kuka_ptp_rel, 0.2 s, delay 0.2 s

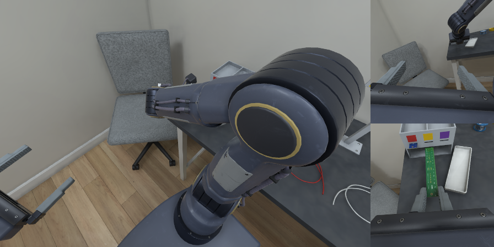R joints 79 -20 79 129 -57 66 117, 303 -373 866, 4 -76 -64, -100 -6 0, 24. L joints -14 -10 -22 133 74 64 33, 336 81 971, 33 -94 -8, -88 -28 -37, 110. Torso joints 301. Camera 26 -50 1308, 45 -41 -79, -68 -74 0

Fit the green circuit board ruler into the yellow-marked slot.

R: PTP_REL {A1 -0.87, A2 0.11, A3 -2.38, A4 -0.36, A5 -0.61, A6 -0.62, A7 -1.23}
R: GRIP(0.0)
